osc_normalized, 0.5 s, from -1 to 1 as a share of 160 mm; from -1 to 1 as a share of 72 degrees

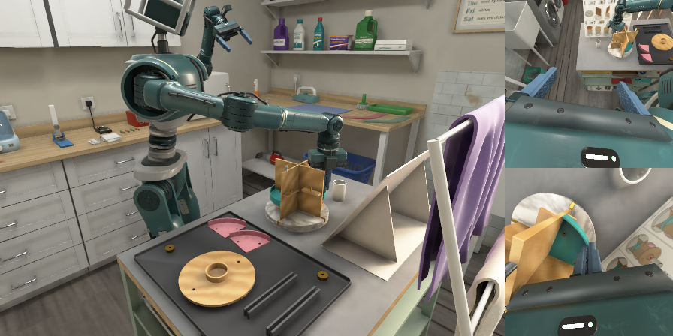R 583 -234 106, 1 0 -100, 99 11 1, 2. L 276 283 538, 61 -48 -63, -75 -61 -26, 110. Base. Camera 382 -1131 532, -4 93 -37, 100 3 -1

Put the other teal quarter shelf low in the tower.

[-0.005, -0.004, -0.089, 0.000, 0.000, 0.000, 1.00, 0.000, 0.000, 0.000, 0.000, 0.000, 0.000, -1.00, 0.000, 0.000, 0.000]
